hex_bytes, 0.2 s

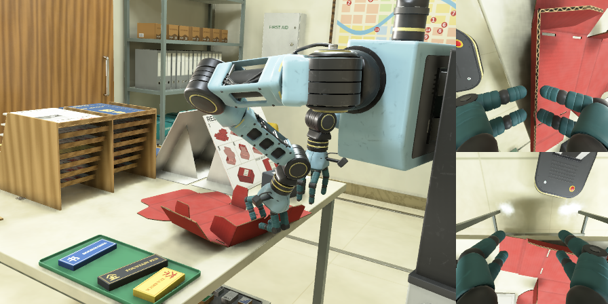R 267 417 1259, -1 100 3, -53 2 -85, 81, tips 19 -49 131, 19 48 131, -19 48 131, -19 -49 131. L 109 474 1136, -31 90 30, -63 -43 64, 15, tips 19 17 107, 19 -14 106, -19 -15 106, -19 14 106. Base. Camera 516, 1 23 97, 100 -5 0

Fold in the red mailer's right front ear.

82178E7FA7DD8228E94788008008008008008008008008008008008007F87FF849800800800E6E8007F68308007EA83C8007E983D80081683C800800800
